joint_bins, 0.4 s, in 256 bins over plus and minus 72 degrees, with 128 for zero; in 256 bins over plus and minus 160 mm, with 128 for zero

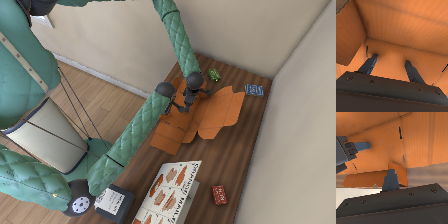R joints 44 -3 -79 91 44 -88 81, 520 360 942, -1 21 -98, 7 -98 -21, 0. L joints 41 70 -75 106 64 -64 43, 592 492 875, 1 0 -100, 7 -100 0, 76. Torso joints 924. Base. Camera 748 -139 1801, -22 48 -85, 88 46 3

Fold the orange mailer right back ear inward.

131 141 131 140 127 127 125 0 128 128 128 128 128 128 128 177 128 128 128 128
